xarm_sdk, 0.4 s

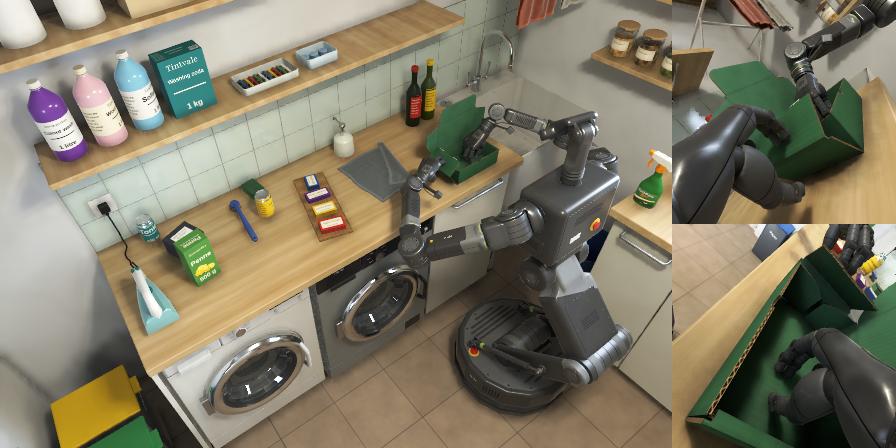R 536 -151 18, 7 0 -100, 0 100 0, 25, tips 15 27 124, 24 67 125, 6 67 125, -10 40 66, -22 39 60. L 521 73 73, 30 -64 -71, -19 69 -70, 57, tips 15 -11 124, 23 -82 125, 6 -83 125, -10 -40 66, -22 -39 59. Base. Camera -590 1220 1401, 61 -35 -72, -56 -82 -8
right.set_servo_cartesian([535.7, -150.8, 18.1, 180.0, 4.2, -179.8])
right.set_gripper_position(218)
right.move_thumb(15.2, 27.3, 124.0)
right.move_index(23.7, 66.8, 125.3)
right.move_middle(5.9, 67.1, 125.2)
right.move_ring(-9.9, 40.3, 65.9)
right.move_little(-21.7, 39.3, 59.6)
left.set_servo_cartesian([521.4, 73.0, 72.9, -135.2, 4.7, -159.6])
left.set_gripper_position(502)
left.move_thumb(14.5, -10.9, 124.3)
left.move_index(23.3, -82.4, 125.3)
left.move_middle(5.9, -82.7, 125.3)
left.move_ring(-9.8, -40.5, 66.1)
left.move_little(-21.6, -39.2, 59.3)
base.move(0.0, 0.0, 0.0)

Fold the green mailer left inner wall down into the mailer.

right.set_servo_cartesian([534.8, -150.8, 8.7, 180.8, 4.0, -179.7])
right.set_gripper_position(270)
right.move_thumb(15.3, 27.1, 124.1)
right.move_index(24.9, 78.9, 128.1)
right.move_middle(5.9, 67.3, 125.2)
right.move_ring(-9.9, 40.3, 66.0)
right.move_little(-21.5, 39.3, 59.8)
left.set_servo_cartesian([521.7, 24.8, 77.0, -134.9, 4.8, -159.7])
left.set_gripper_position(500)
left.move_thumb(14.6, -10.2, 124.4)
left.move_index(23.6, -81.8, 125.5)
left.move_ring(-9.8, -40.4, 65.8)
left.move_little(-21.4, -39.2, 59.3)
